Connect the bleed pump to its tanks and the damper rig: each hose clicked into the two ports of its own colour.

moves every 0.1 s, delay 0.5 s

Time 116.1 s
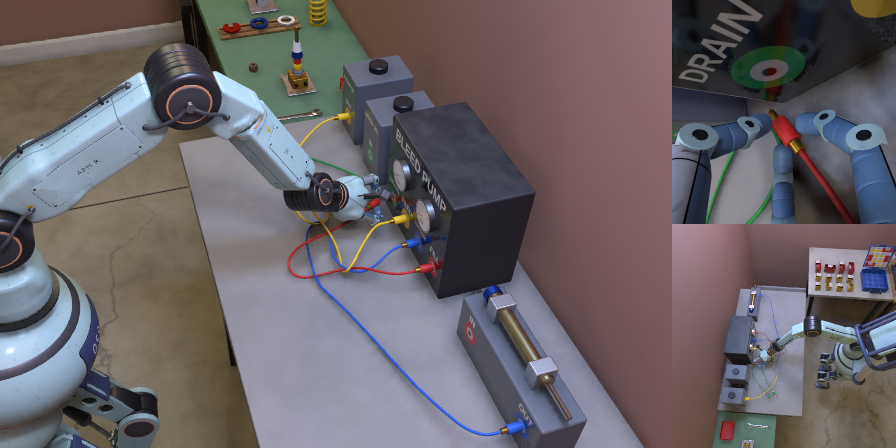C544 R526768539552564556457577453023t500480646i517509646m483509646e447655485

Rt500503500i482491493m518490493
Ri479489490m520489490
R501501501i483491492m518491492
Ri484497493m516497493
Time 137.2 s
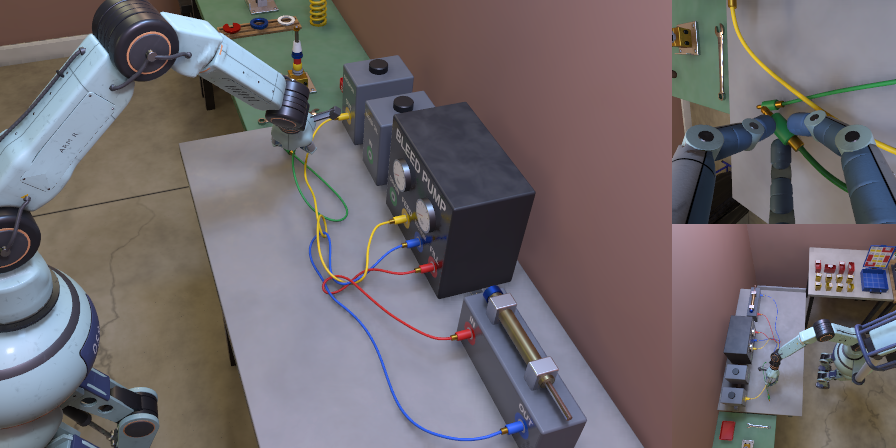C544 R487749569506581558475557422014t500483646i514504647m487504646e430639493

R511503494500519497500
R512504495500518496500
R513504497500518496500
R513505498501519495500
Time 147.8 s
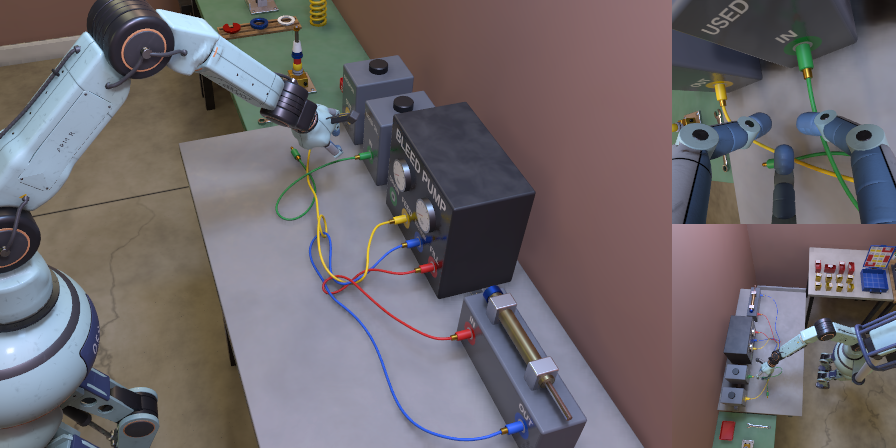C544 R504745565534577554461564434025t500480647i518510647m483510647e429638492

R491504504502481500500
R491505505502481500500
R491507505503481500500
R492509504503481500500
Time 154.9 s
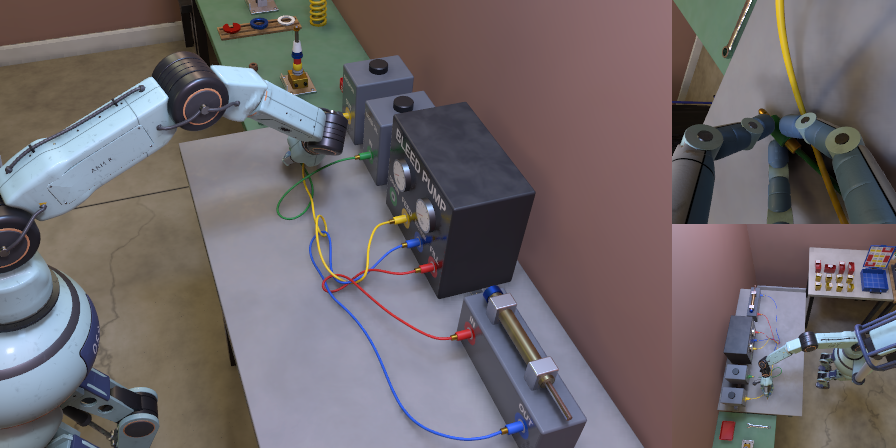C544 R485768584472571565523571433013t500482647i509499646m484503649e445670504

R505475484495516498500
R507483480495517499500
R507490478495517499500
R508494477495517499500
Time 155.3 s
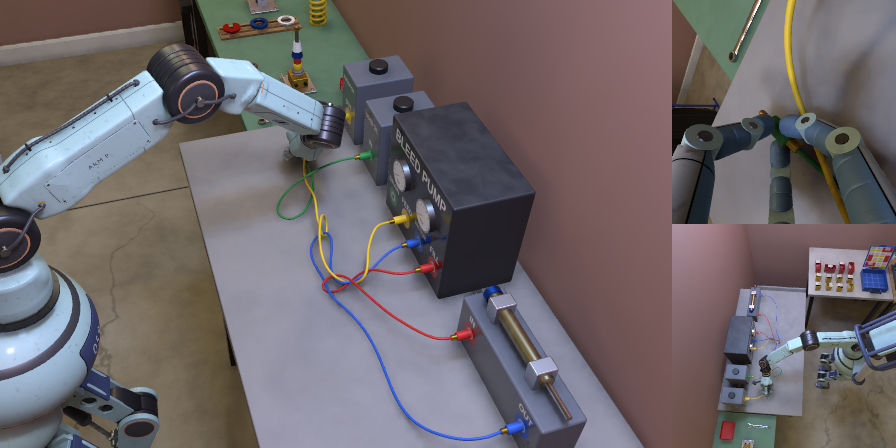C544 R485762584476572565521570431013t500483647i509499646m484505649e443664502

R508495477495518500500
R508497477495518499500
R508498477496518498500
R508499478497517498500
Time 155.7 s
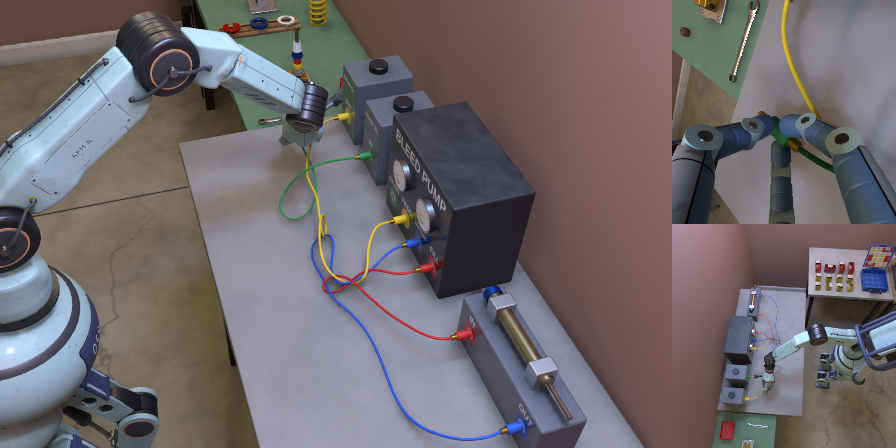C544 R488751578493577564505564423013t500483647i509499646m484506649e436648497

R508500478497517499500
R508501477497518498500
R508501477497518497500
R508501477497518497500
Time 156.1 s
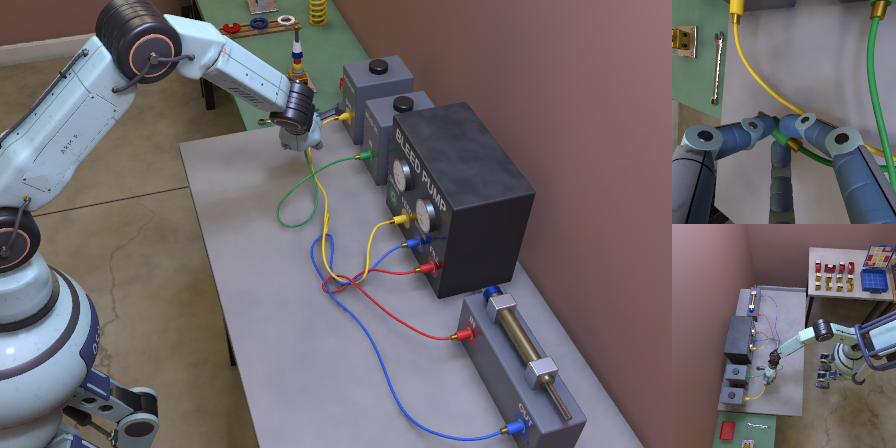C544 R492749567511581558485559420013t500483647i509499646m485506649e431640493

R509502477498518497500
R510502477499518496500
R510503476499518496500
R510504475499517495500
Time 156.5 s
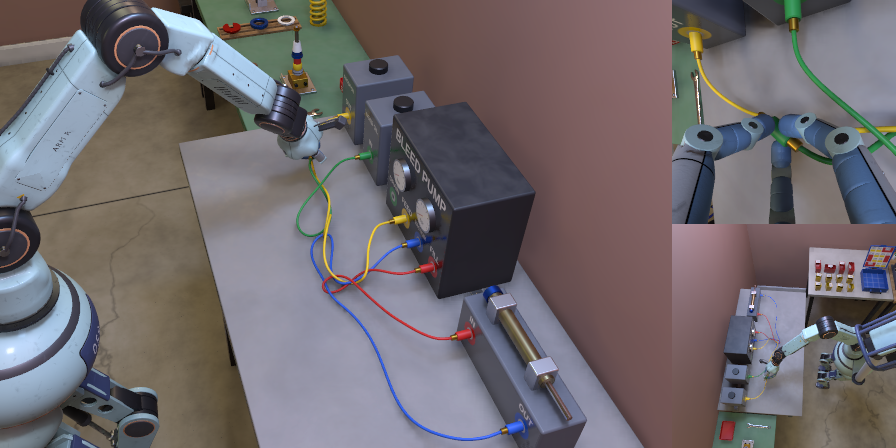C544 R496749557527583550466556425013t500483647i509499646m485506649e427635490

R511504475499517494500
R513504475500517494500
R515505476500517494500
R520508478501517493500
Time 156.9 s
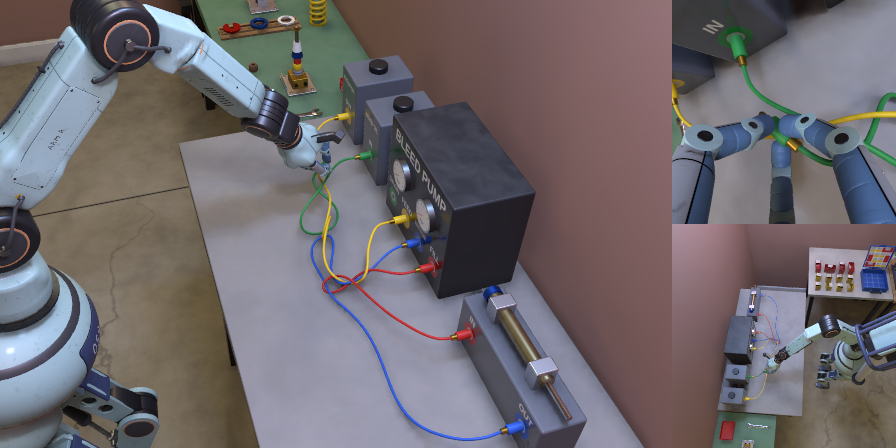C544 R500749547543582538450557435013t500483647i509499646m485506649e425632488

R525510483501516493500
R528512492502513493500
R527513501502509494500
R521511504501505496500
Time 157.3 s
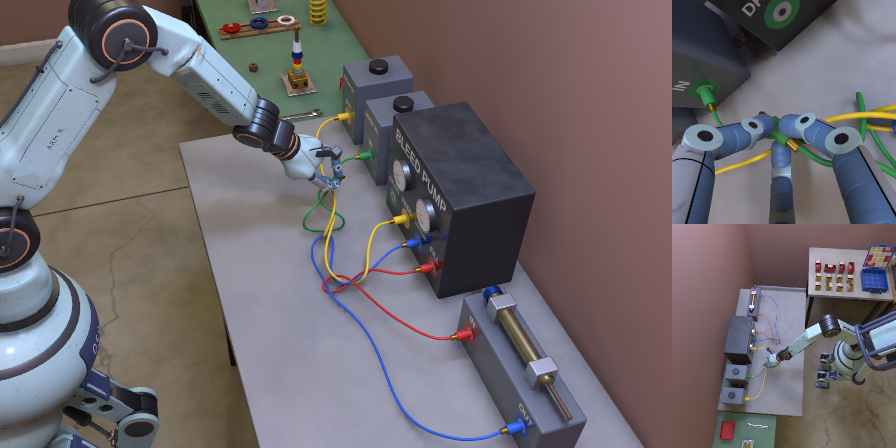C544 R506750536557578525440561449013t500483647i509499646m484506650e425632488

R513506504
R506503502500500499500
hold
hold
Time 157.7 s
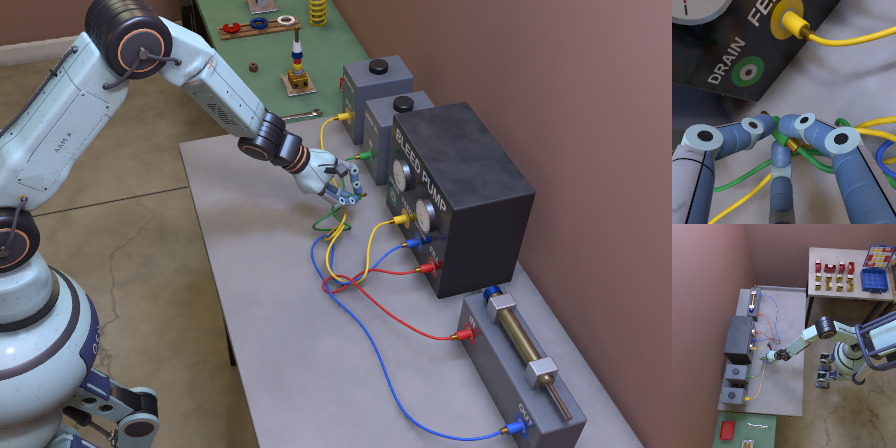C544 R516754529569571512436568464013t500483647i509498646m484506650e430638491

hold
R505499501500502499500
R510499502501503498500
R511500503501502498500
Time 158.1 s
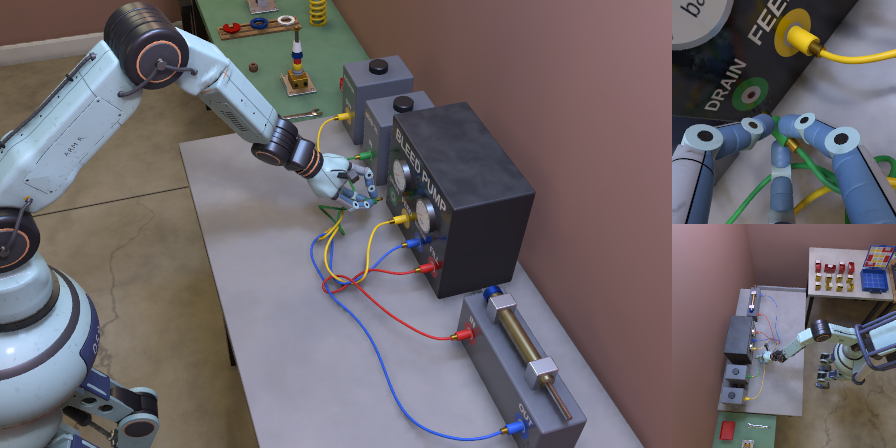C544 R523757530572569509437571468013t500483647i509498646m484506650e434643493

R510499503501502498500
R508499502
R507499502
R507500502
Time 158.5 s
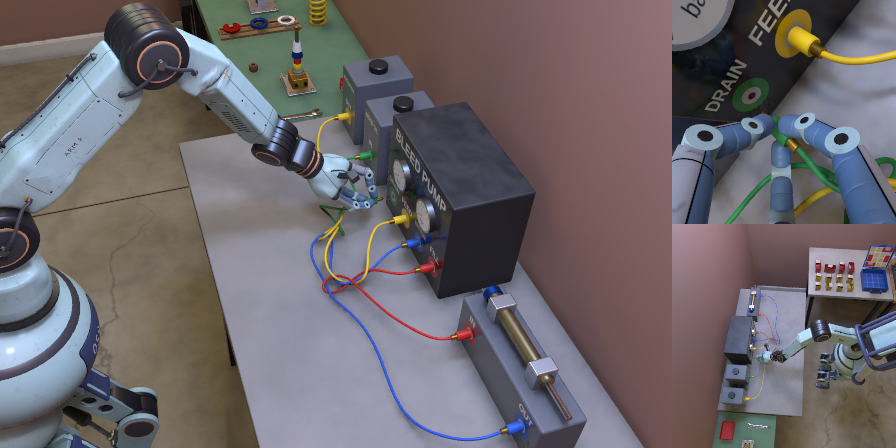C544 R523757530573568509437571468013t500483647i509498646m484506650e434644494

R507500502499500499500
R507499503494500498500
R507499505489500497500
R506500505487500496500
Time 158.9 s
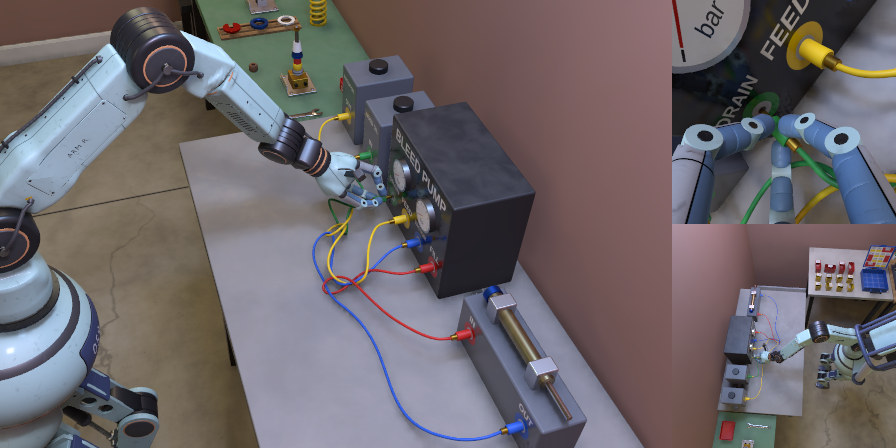C544 R528756531574566507438573471013t500483647i509498646m484506650e435646495

R504502503487500495500
R503500503487499495500
R503501502488500496500
R503501502489500496500
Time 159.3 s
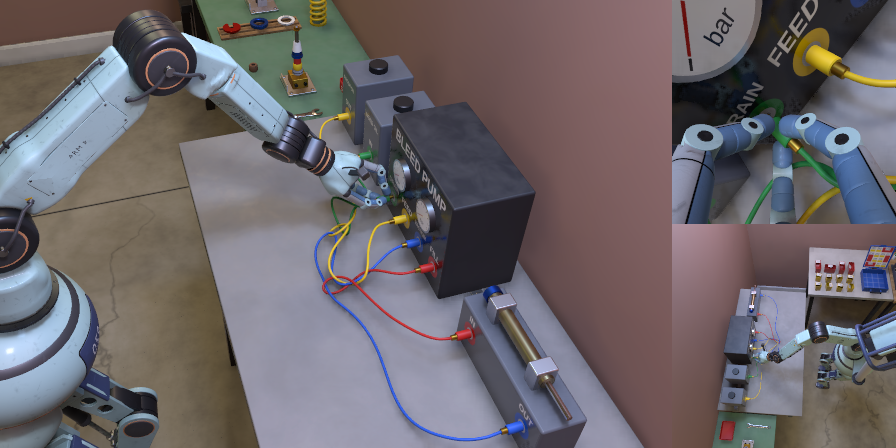C544 R530756532575566505439572469013t500483647i509499646m485508650e436647496

R503501503490500496500
R504501502492500497500
R504500502493500498500
hold
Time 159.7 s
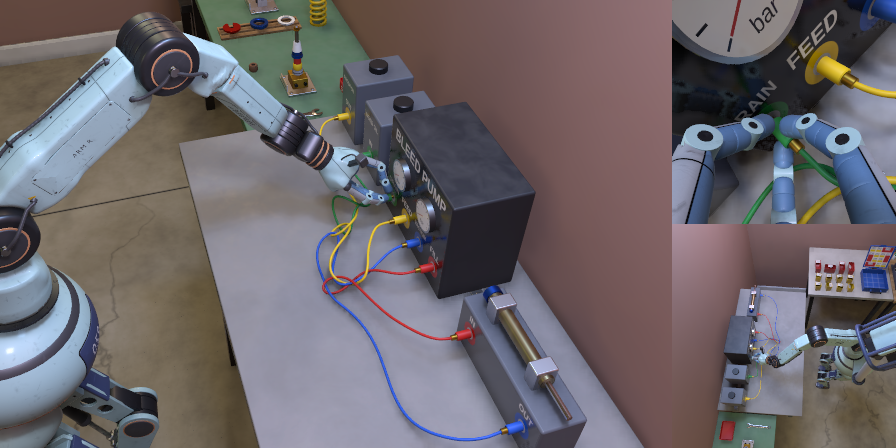C544 R531756533579561493443569455013t500483647i509500646m485508650e436651501

hold
hold
R503501500t500497500i511511500m498502496
R501501500i513513500m497502495
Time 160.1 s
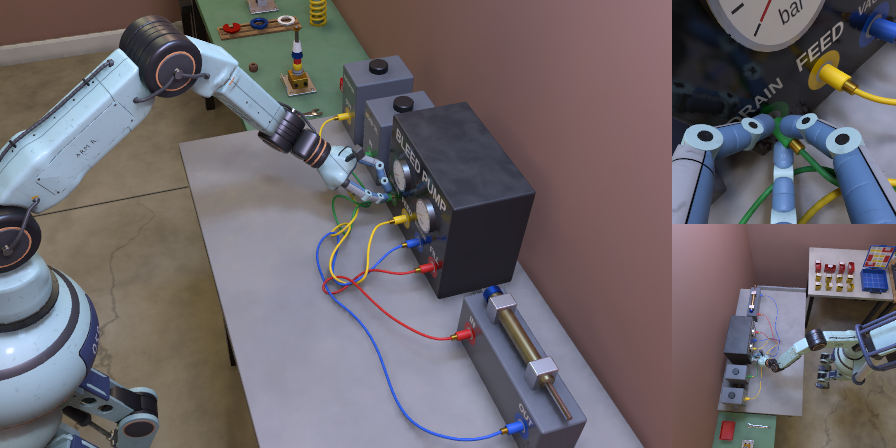C544 R531756533581556484446564446013t500483647i509500646m485508650e436654504

R500502500i513514500
R498501500i506507501m498501497
R497500500i499500501
R497500500501500500500i497497501m499501500
R496501498506498502500
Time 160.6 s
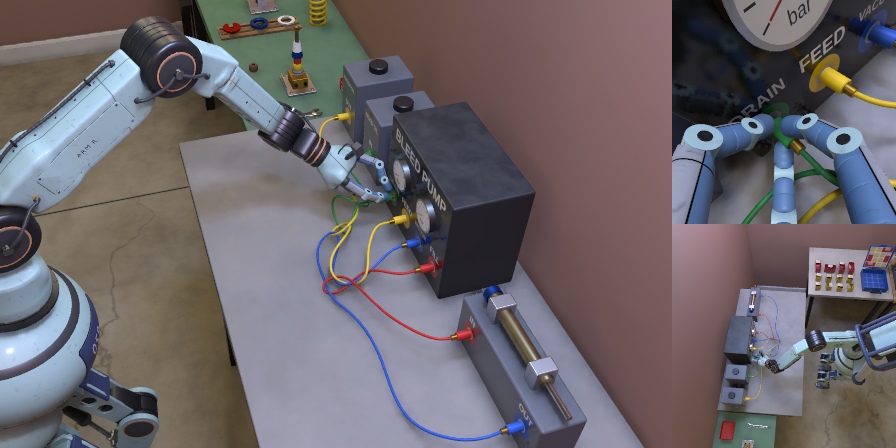C544 R531756533582555482446562444015t500482647i510501646m484509649e436655505

R494501496512497505500m499500502
R494500495513498506500
R494500496511498505500
R497500498506499503500m500500501
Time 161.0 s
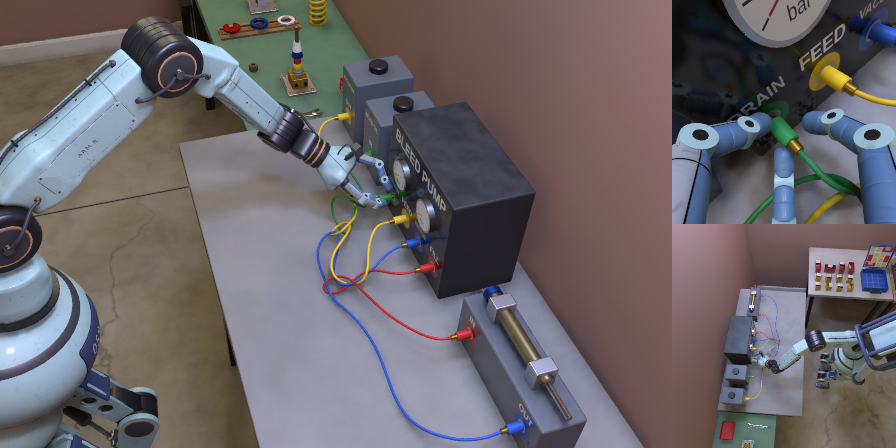C544 R530756533582555483446563443028t500480647i521513647m482510644e436655505

Rm501500501
hold
R500500500
Ri492495500m508495500
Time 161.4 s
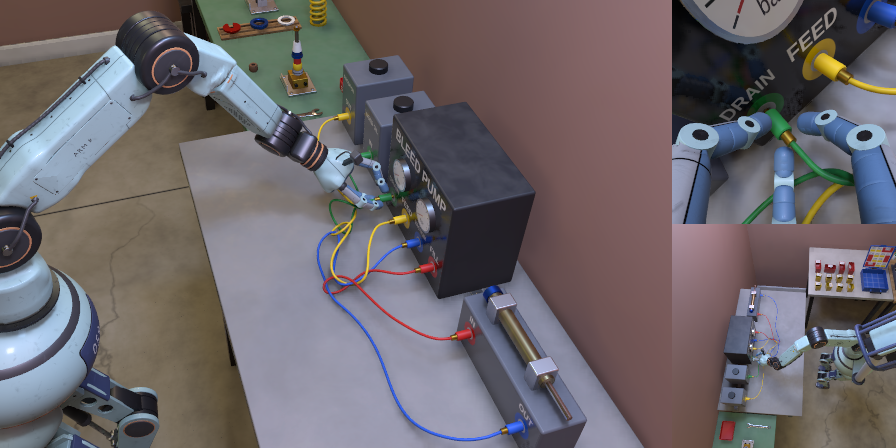C544 R528757532579561493444567451026t500480647i518511647m481511645e435650501

Ri483490495m517490495
Ri484491494
hold
hold
hold
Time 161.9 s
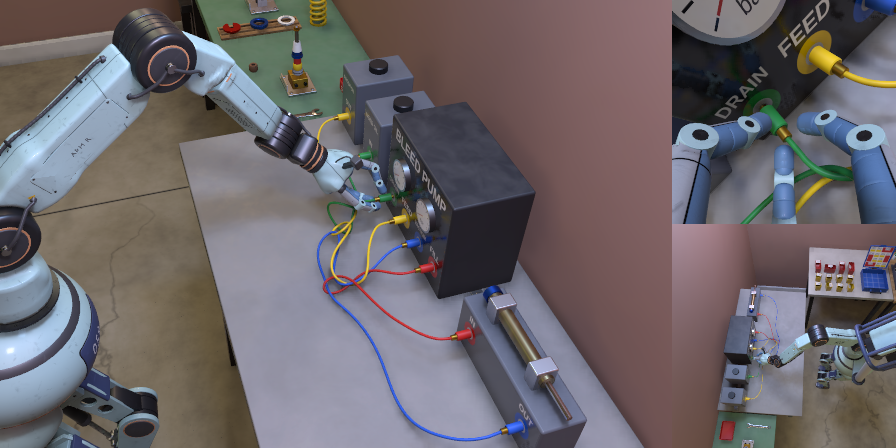C544 R527757532578563497443568454025t500480647i518511647m482510647e435648499

Ri492497496
hold
hold
Rt500499500
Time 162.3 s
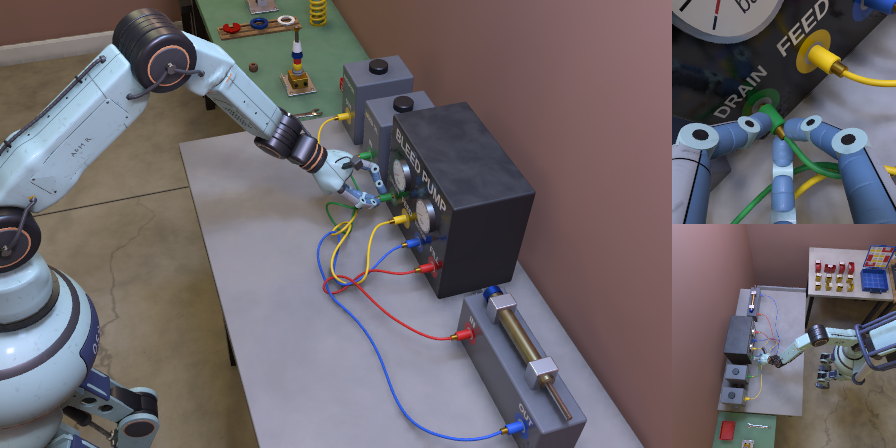C544 R527757532577563497443568454010t500480647i509503645m492503645e435649499

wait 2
R504500501
R507500502
R508499503
R510500503
R511501503i490494494m510494494
R512500503i484489490m514490491
R513500503
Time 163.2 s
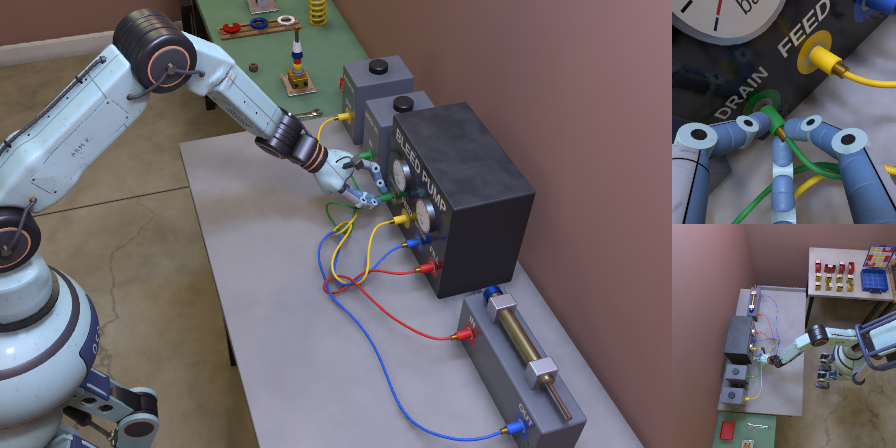C544 R528757532577563497443568454011t500479647i509504645m492504645e435649499

R514501504
R515501504
R513500504
R513500504
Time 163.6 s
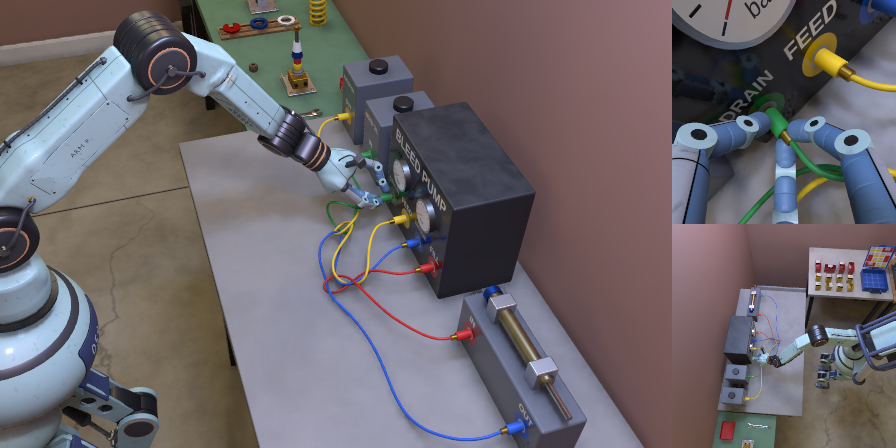C544 R529757533577563496442568454013t500479647i509507645m492507645e436650499

hold
hold
R507501502t500501500i511502502m488502502
R502501500i513502502m486503502
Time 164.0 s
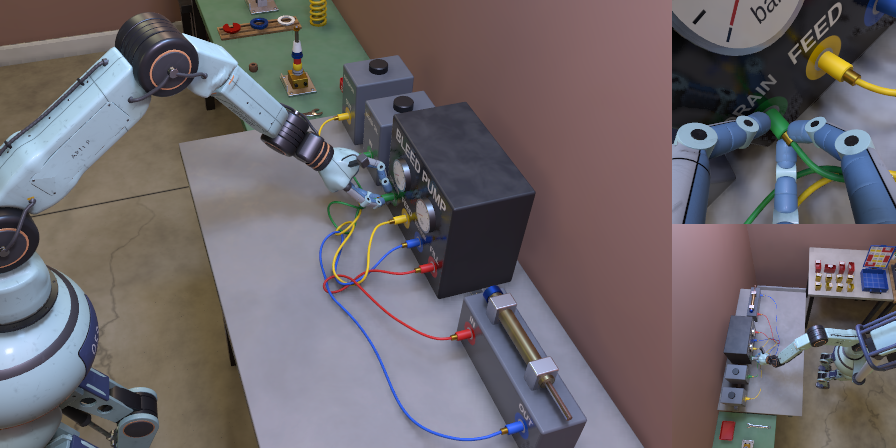C544 R530757533577564496442567454013t500479647i508508645m492507645e436651500

R498502499i515503502m485503502
R492501497i508502500m490502501
R488495496500499500500i500501500
R487488496i497499500
R481477494500499501500i496499500m500500501
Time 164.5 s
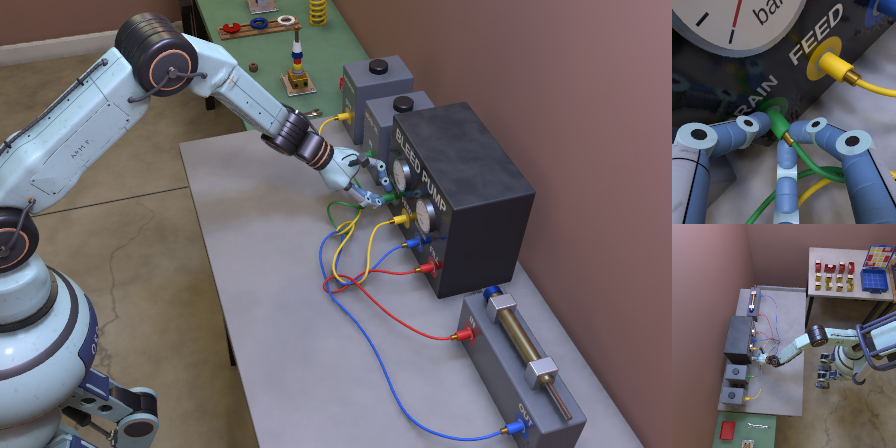C544 R530756533577564496442567454014t500479647i508509645m492509645e436650499

R473468491500498501500m505499500
R465464489500498501500m506499500
R461465487500498501500m505499499
R459466486499497501500
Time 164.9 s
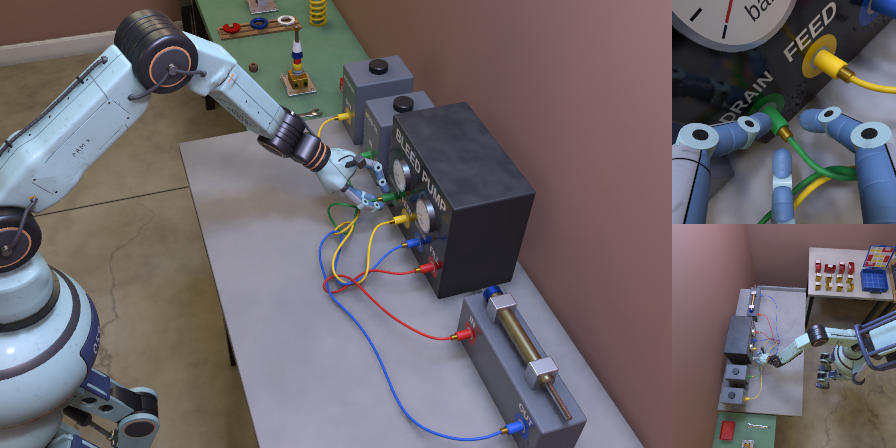C544 R528756532578563497443568454031t500480647i521511647m477511647e435648499

R460469487500497501500
R464472488500497500500
R470477490500498500500
R479485493500499500500
